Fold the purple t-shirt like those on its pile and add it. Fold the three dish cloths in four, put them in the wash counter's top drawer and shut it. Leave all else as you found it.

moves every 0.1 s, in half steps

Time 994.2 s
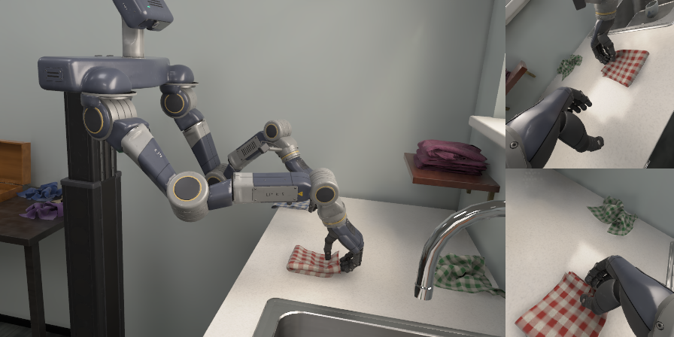C515 R559625512480592532597522498025t515527624i521567625m504567625r488567622l473569610e467579488 L541609569500600500423500564065t515493625i521414625m504414625r487413622l472411609e476608623

R513498494494500474500
R514498493494500474500
R518496491494500474500
R519496489492502475500
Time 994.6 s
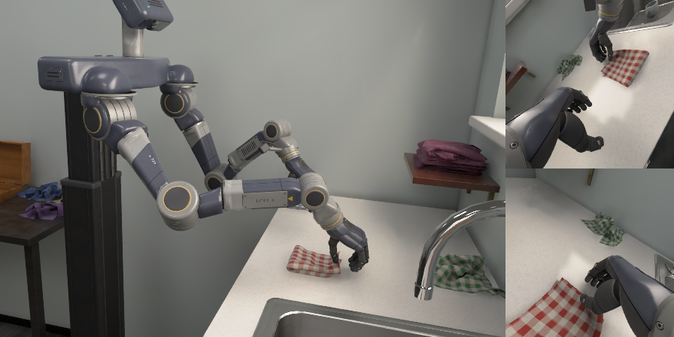C515 R564624510498596528600503497025t515527624i521567625m504567625r488567622l473569610e462584486 L541609569500600500423500564065t515493625i521414625m504414625r487413622l472411609e476608623

R519496489492500475500
R519490489494500478500
R517482489497500484500
R511476490497500490500e501490493
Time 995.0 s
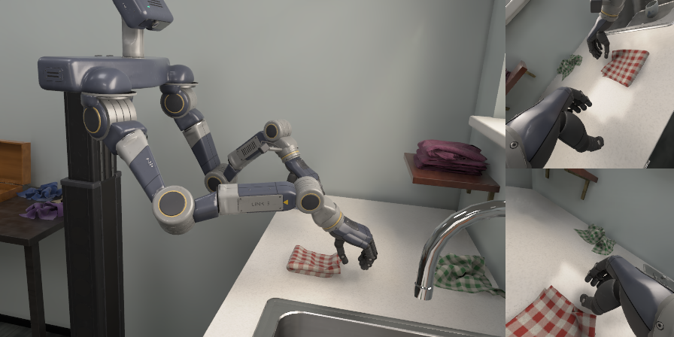C515 R569622507512596524599488498025t515527624i521567625m504567625r488567622l473569610e460587486 L541609569500600500423500564065t515493625i521414625m504414625r487413622l472411609e476608623

R503474492499500494500
R497472495499500494500
R494472496
R491470495499500498500
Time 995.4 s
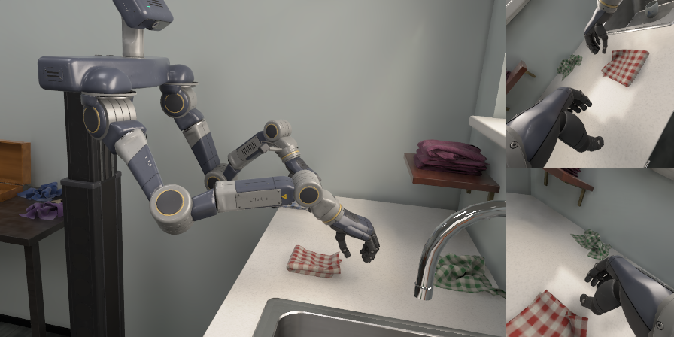C515 R569616506515596523599485497025t515527624i521567625m504567625r488567622l473569610e459586484 L541609569500600500423500564065t515493625i521414625m504414625r487413622l472411609e476608623

R492468497499500498500
R492474497499500498500
R493478499
R493484499
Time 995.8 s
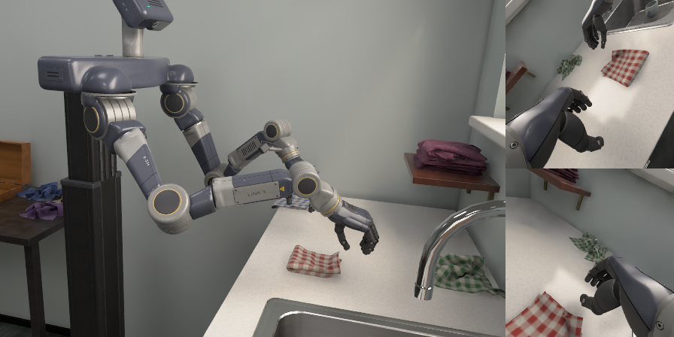C515 R568611505516596523599484498025t515527624i521567625m504567625r488567622l473569610e458585482 L541609569500600500423500564065t515493625i521414625m504414625r487413622l472411609e476608623

R496488500499500498500
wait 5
R499498503
hold
R499498503
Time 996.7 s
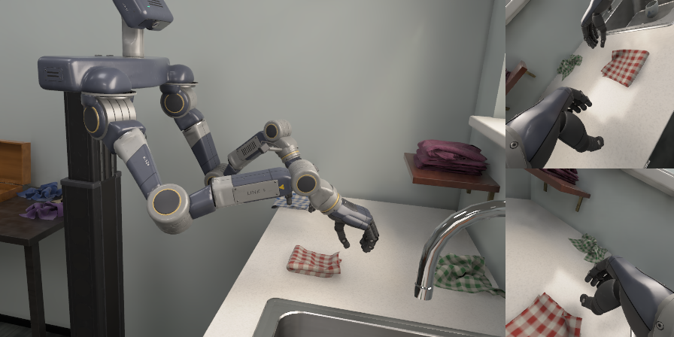C515 R568610505517596522599483498025t515527624i521567625m504567625r488567622l473569610e458585482 L541609569500600500423500564065t515493625i521414625m504414625r487413622l472411609e476608623

hold
hold
R495496494 L498500496500498500500
R490494485497502499500 L501500488500496500500
R483490470496504500500 L504498476500494500500
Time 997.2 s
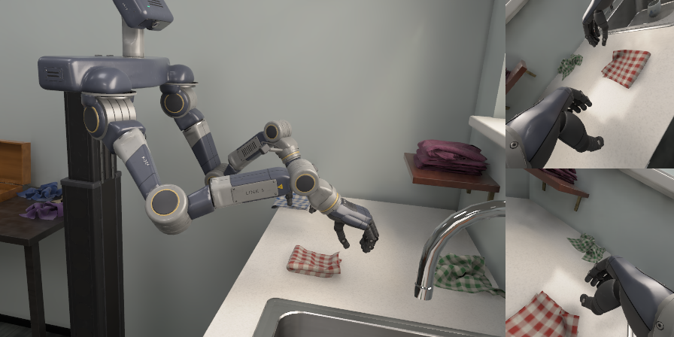C515 R567609503517596521598483497025t515527624i521567625m504567625r488567622l473569610e458585481 L541609567500600500422500562065t515493625i521414625m504414625r487413622l472411609e476608622

R477486458495504498500 L505498464500490500500
R472484447492504497500e477498476 L504500454500486500500
R469482442490504498500 L505500446499484498500
R469482442490504498500 L507502445499484498500
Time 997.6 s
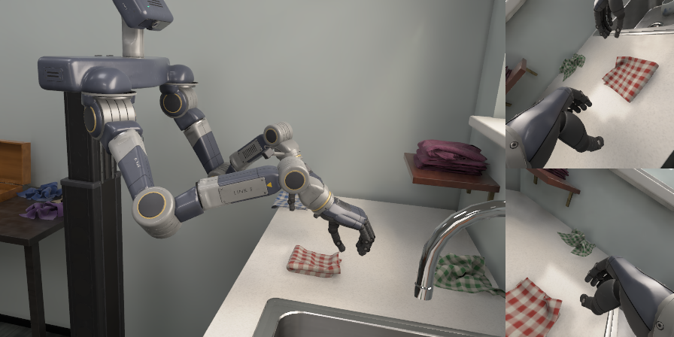C515 R561606490520597514598481495025t515527624i521567625m504567625r488567622l473569610e452585477 L543609556500600500416500553065t515493625i521414625m504414625r487413622l472411609e479605618

R469484446490506498500 L507502445500484500500
R471486450490506498500 L506502444500484500500
R473488453490504498500 L505502442499486498500
R474490455493504499500 L505504442499486498500
